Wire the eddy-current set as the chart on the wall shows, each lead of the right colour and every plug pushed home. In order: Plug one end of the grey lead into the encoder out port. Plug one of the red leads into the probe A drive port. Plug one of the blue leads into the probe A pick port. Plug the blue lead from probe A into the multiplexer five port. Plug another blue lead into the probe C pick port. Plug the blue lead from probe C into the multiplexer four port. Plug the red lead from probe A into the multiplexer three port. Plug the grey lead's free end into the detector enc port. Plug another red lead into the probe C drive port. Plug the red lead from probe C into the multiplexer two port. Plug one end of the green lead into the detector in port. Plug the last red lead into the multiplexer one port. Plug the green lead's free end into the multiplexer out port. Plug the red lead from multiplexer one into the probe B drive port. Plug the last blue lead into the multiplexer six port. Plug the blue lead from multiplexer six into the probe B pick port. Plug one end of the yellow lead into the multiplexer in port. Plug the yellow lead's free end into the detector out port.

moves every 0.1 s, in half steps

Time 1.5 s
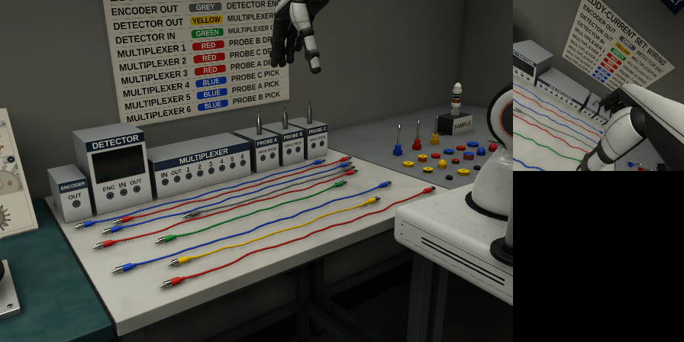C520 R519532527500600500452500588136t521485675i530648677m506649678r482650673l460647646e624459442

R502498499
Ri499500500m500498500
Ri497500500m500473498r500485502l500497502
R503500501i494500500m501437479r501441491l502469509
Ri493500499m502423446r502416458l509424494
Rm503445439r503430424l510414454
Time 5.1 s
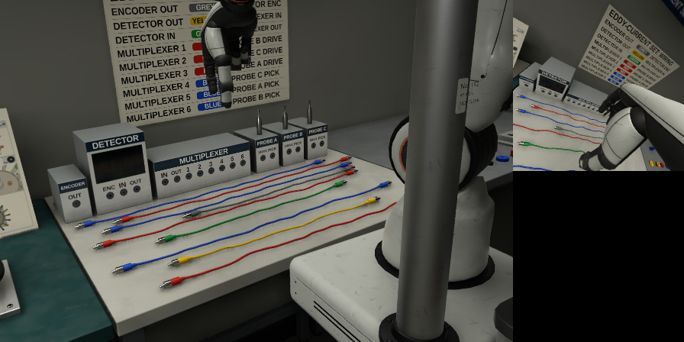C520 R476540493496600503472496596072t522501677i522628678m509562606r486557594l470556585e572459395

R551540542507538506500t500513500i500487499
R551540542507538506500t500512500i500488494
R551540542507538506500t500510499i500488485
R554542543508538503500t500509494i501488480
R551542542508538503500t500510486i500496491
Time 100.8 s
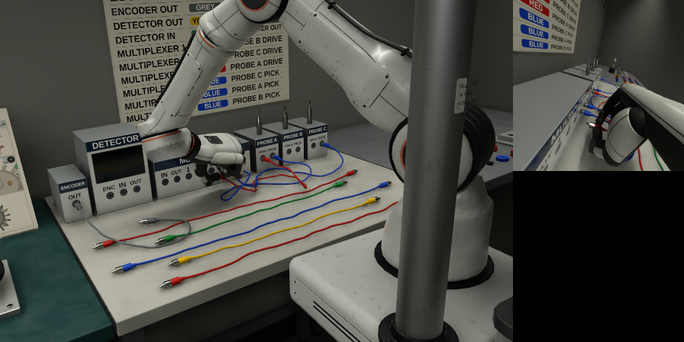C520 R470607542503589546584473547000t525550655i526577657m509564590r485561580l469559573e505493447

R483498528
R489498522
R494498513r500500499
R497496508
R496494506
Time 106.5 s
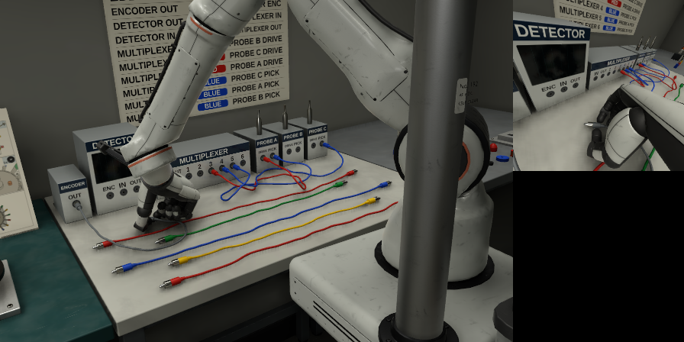C520 R431617498463591518543500590006t525545654i526583656m509562605r486557594l470556584e506482428

Ri500496501
Rt499504500i500495500
Rt499504500i500495500
Rt499499500i500499500
Rt500501499i501498498r500500499l500500499
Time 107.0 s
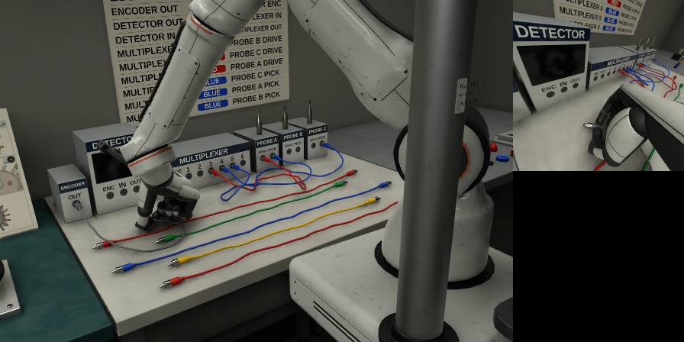C520 R431617498463591518543500590000t525549654i526579657m509562605r486557594l470556584e506482428

Rt500503498i501496497m500500496r500500496l500500496
Rt500505498i501495497l501500496
Ri500496498m500500495r500500496l501501496
Rt500505499i501495499m500500496r500500496l501501496
Rm500500496r500500496
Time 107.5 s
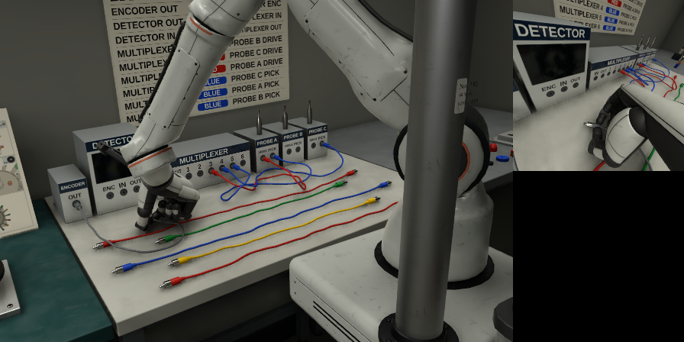C520 R431617498463591518543500590000t525549653i526578656m509562599r486557588l470557579e506482428

Rm500500496r500501496l500501497
R502502499t500506499i500495498m500500496r499501496l500501497
R502498499500508500500m500500496r499501496l500501497
R502496499500516500500m500500496r499501496l500501497
R501494497500522500500t500506498m500500496
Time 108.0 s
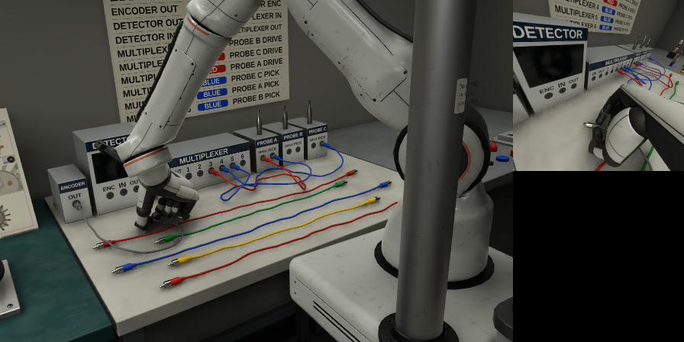C520 R431617498464591519547500588000t525550654i526577657m509562593r486558582l469558575e505483428

R502492495500528500500
R503492492500530500500m500502498r500502499l500501499
R503494490500530500500
R503498492499522498500
R503500492499514498500
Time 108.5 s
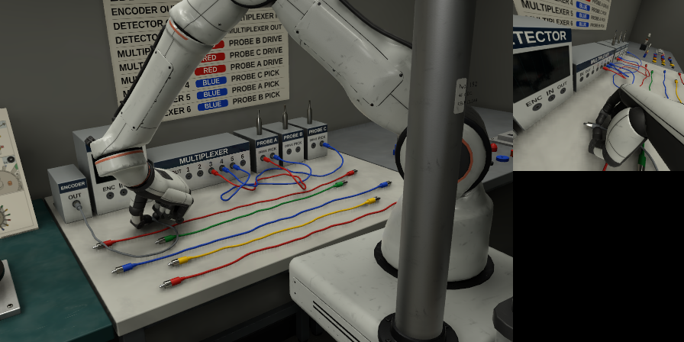C520 R432616496470591528569500572000t525550655i526577657m509564589r486560580l469560572e500486426

R503502497500506500500
R502502499t500505498i501495498r500501499
Rt500503499i500497499r500501500
R502500499t500502499i500498499m500499502r500500501l501499502
Rm500499504r500499503
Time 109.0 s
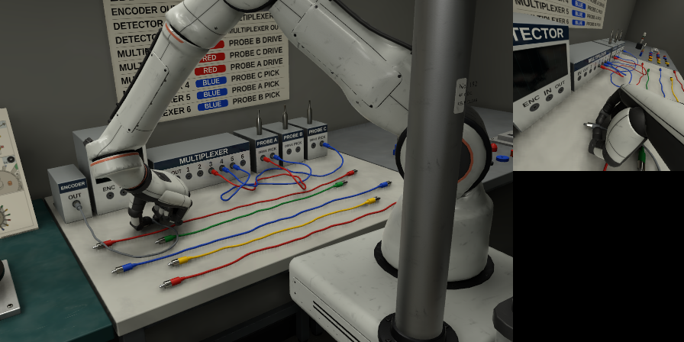C520 R432617496471591529571500570000t525550655i526578657m509564590r486561580l469559573e499488426

Rm500499504r500499503l501498503
hold
hold
Rt500502499i500498499
Rt500501500i500499500l500501499
Rt500499500i500501500m500500499
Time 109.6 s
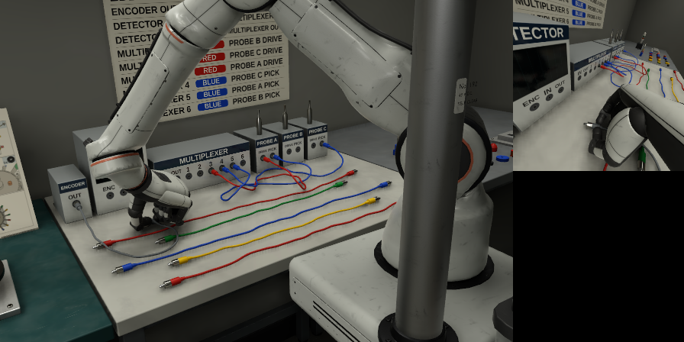C520 R432617496471591529571500570000t525550655i526578657m509563593r486560583l469557576e499488426

Rt500498500i500502500
Rt500497500i500502500
Rt500497500i499503500
Rt500493500i499510500m500500503r500499502l500499502
Ri499511499m500497506r500497505
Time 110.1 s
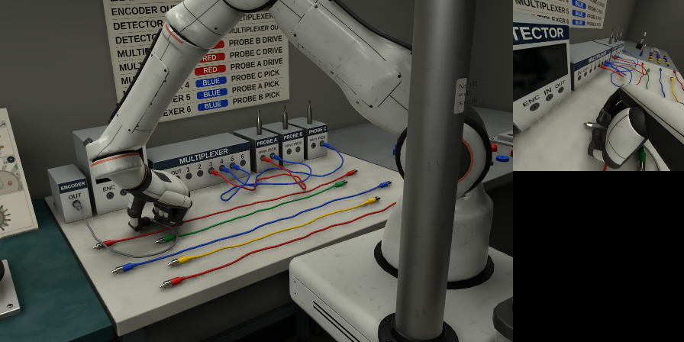C520 R432617496471591529571500570005t525546655i526581657m509563593r486560583l469558575e499488426

Rt500496500i499510499m500496506r500497505l501497505
Rm500500508r500497505l501498505
Ri500499500m499502507r500500503l501498504
Ri500497500r500500503l501500502
Rl501500503
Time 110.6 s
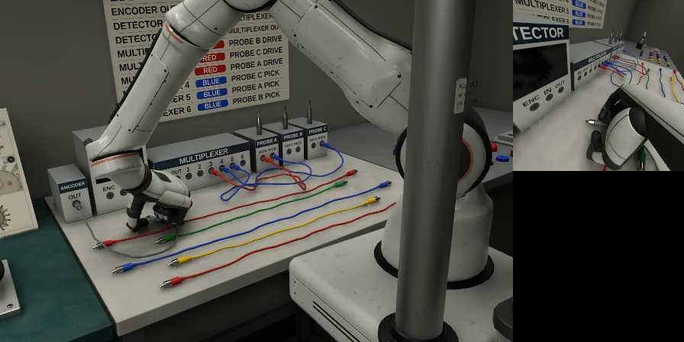C520 R432617496471591529571500570014t525541655i525592656m509562604r486556590l469555581e499488426

Rt500503500i500498500m500500501r500501503l500500503
Rt500503499
Rt500505499i500496499m500500497r500501498l500501498
Rt500506498i501495498m500500497l501501497
R504482498t500503499i500497498m500500497
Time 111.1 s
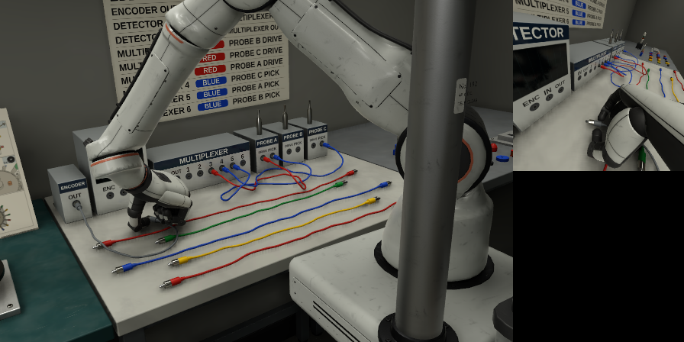C520 R432617496471591529571500570007t525546653i525588656m509561602r486557591l470556582e499488426

R506458498t500497500i500502500m500500501r499500500l501500500
R513450490500502500500t500491501i499508501m500500503r500500503l500500502
R524458479t500491502i499508502r500500503
R523476482t499494501m500501503l500500502
R511490491
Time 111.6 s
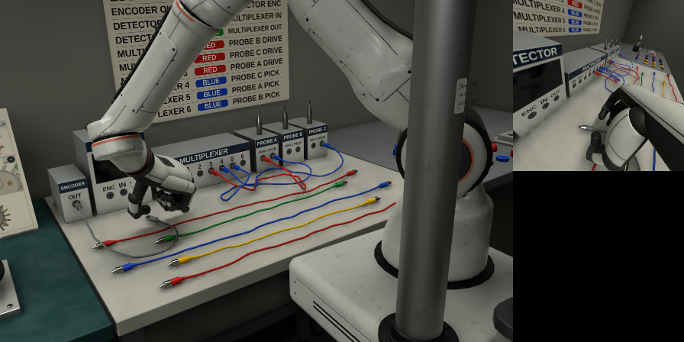C520 R436607493471591529572500570018t524538654i524595657m509561605r486557593l470556584e506481423

R504498498
hold
hold
hold
hold
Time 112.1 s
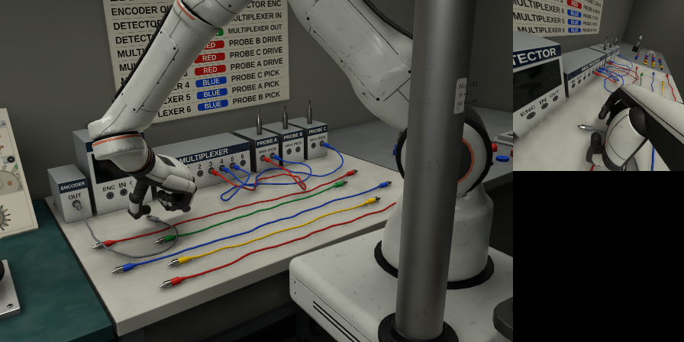C520 R436607493472591529572500570020t524537654i524595657m509562606r486557593l470556584e506481423

R494516517500490500500t501507500i501494499
R486534534500482500500
R490540530500484500500i500495500
R496534512501490502500i500495500
R501526502
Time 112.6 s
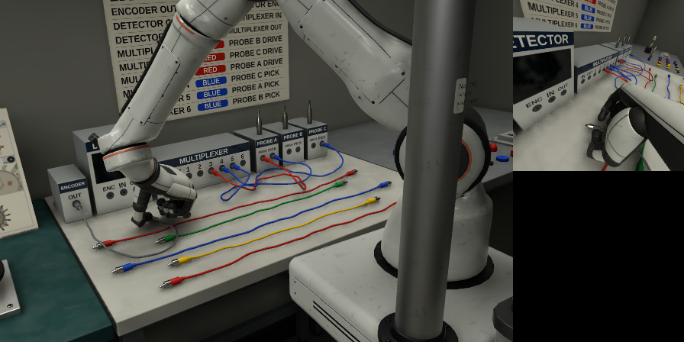C520 R433615498469592526564500577010t525544654i525589657m509562606r486557593l470556584e503484427

R502516499t500501500i501495500
R502506499t500502500i501495500
Rt499503501
Rt499503501i500496501
Rt499503500i500496500
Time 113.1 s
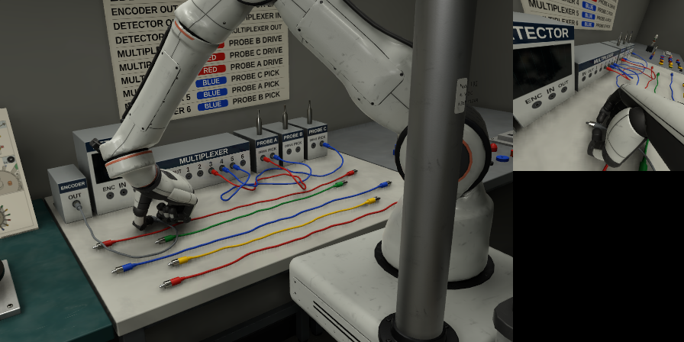C520 R433617498468591526564500577004t525547654i526582657m509562606r486557593l470556584e502485427

R504504500t499504500i500495500
Rt499504500i500495500
Rt500499500i499500500
Rt500501499i500498498m500500498r500500499l500500499
Rt500503498i501496497m500499495r500500496l500500496
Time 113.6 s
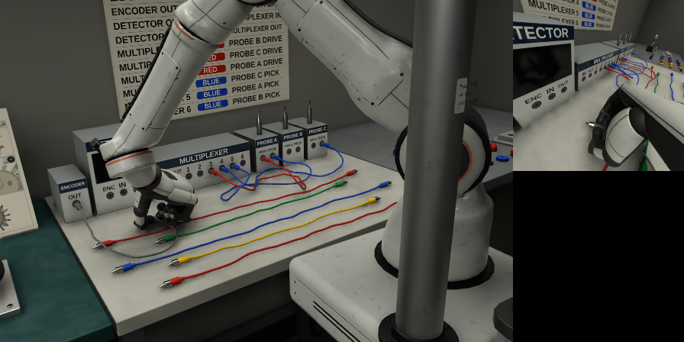C520 R433617498468591526564500577000t525549654i526579656m509562605r486557593l470556584e502485428

Rt500505499l501501496
Rm500500495r500500496l501501496
Rt500505499i501495499m500500495r500500496l501501497
R504498500t500506498i501494498r500500496l501501497
R504476498t500507498i501493497m500500496r500501496l500501497
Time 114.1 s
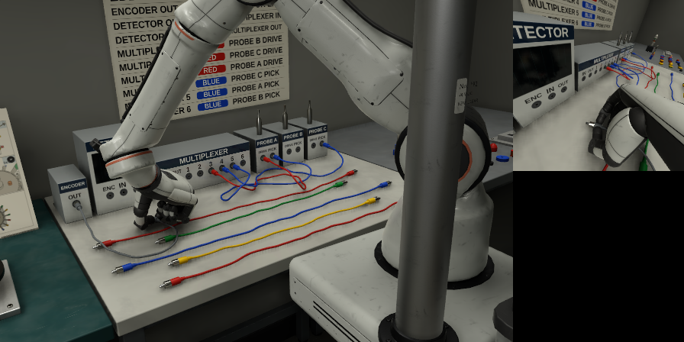C520 R433617498468591526564500577000t525550654i527578656m509562598r486557587l470557578e502485428

R501450497499504503500t500508497i501493496m500500496r500501496l500501497
R494422491497508503500m500500496r499501496l500501497
R488408487495512504500t500507498i501493497m500500496r499501496l500501497
R484406483494514507500m500501497l500501497
R479404480494514507500t501508497i502492496m500501497r500502498
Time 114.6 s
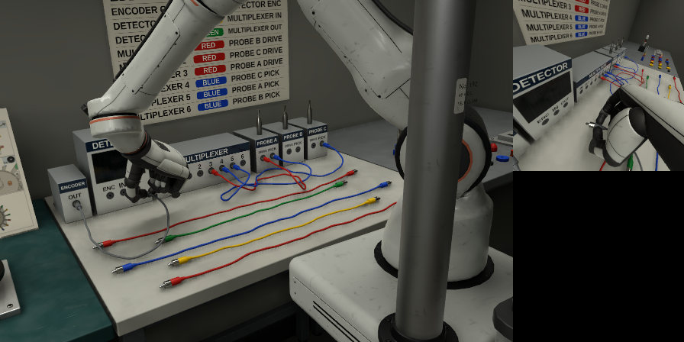C520 R430598496467591526570505571000t524551654i526578657m509562591r486558581l469559573e510478423

R471412475493514505500m500502498
R458426472493514505500t502509496i502491495r500502499
R440462470494514507500r499502499
R432504476494512507500
R455550496496512506500
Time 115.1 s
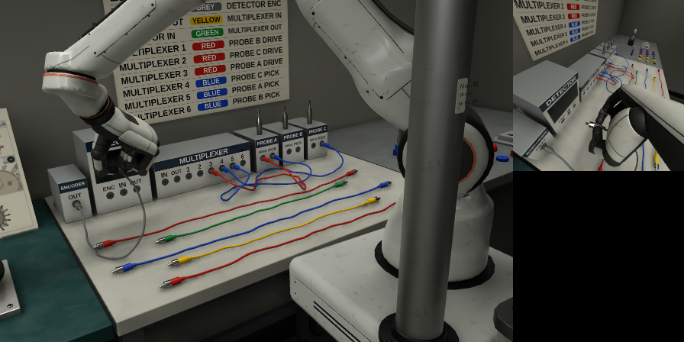C520 R419583489466590525578512562000t525551654i527578657m509564589r486561579l469559572e506480421

R487578520495514509500
R499588535495514509500
R498582544495512509500
R492560540496508506500
R489536537498506505500
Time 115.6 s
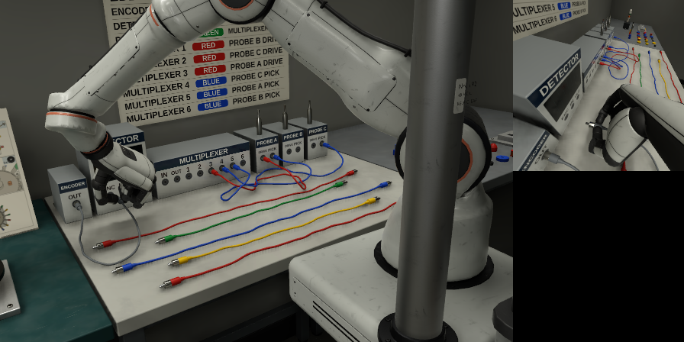C520 R414605497464590526584519550000t525551654i527578657m509564589r485561579l469559572e496492429

R489514522
hold
R503498501500500500500t501508497i501492496
R504498498t500505499i500495498
Rt500504499i500496498
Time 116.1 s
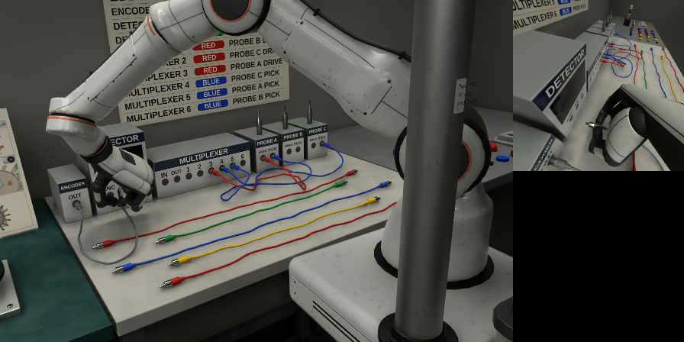C520 R412607500463589526585520549000t525551654i526578657m509564589r485561579l469559572e494495430

R501498502501500502500m500500501l500500501
R492500516501502502500t501504498i501495498r500500501
R483500528503504503500
R482500531t501505498
R485498528t501506498i501494497
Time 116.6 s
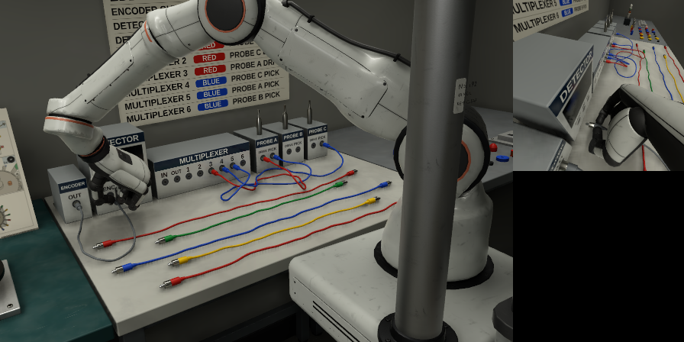C520 R409608505463589528585521548000t525550655i526578657m509564590r486561580l468559573e492499433

R489498520t501507497i501493496r500500499
R493498514t501504498i501495497m500500499
R495496509
R498494505t501504498m500500501
R500496504t501505498i501495497m500500501
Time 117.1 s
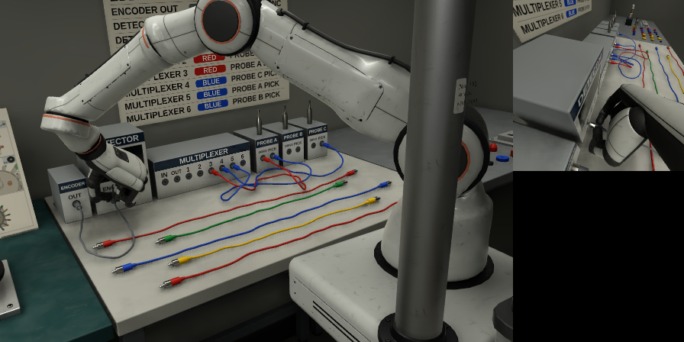C520 R406607509463589528585521548000t525551654i526578657m509564589r486561580l468559573e491503434

Rt501507497i501494497
Ri501493497m500500499
Rt502509497i501492496
Rt502511495i502489494
R499494503t503517492i503484491m500500501
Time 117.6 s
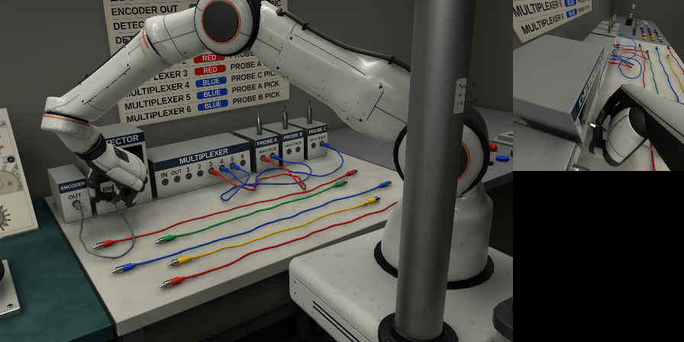C520 R406608509463588528585521548000t524551655i526578657m509564589r486561580l468559573e491503434

R498494505t504519490i504482489
R499494507
R497494508i503481489m500500499
hold
hold
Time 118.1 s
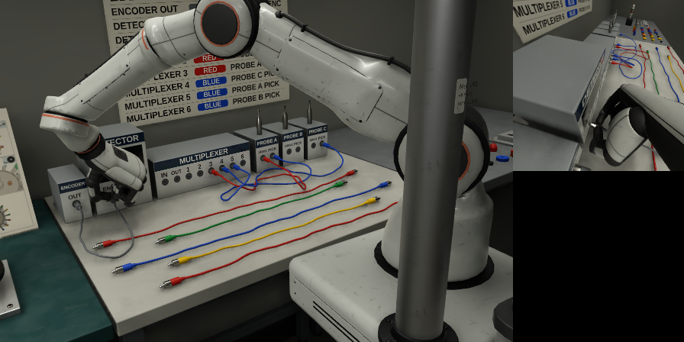C520 R405607509463589528585521548000t524551654i526578657m509564590r486561580l468559573e490504435

hold
R497494508
R496494510
R494494513
R493494514
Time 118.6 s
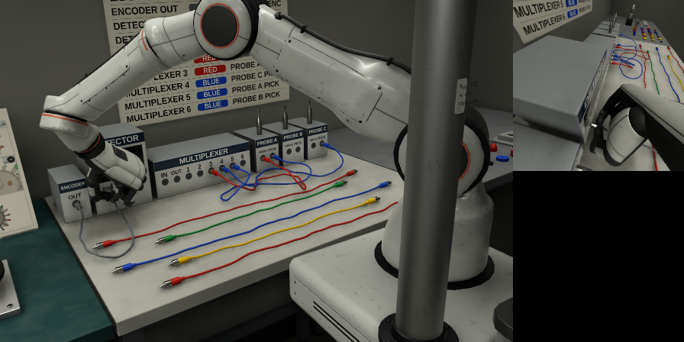C520 R405607510463589528585521548000t523552654i526578658m509564589r486561580l468559573e490504435

R493494514
R492494512
hold
hold
R498494505
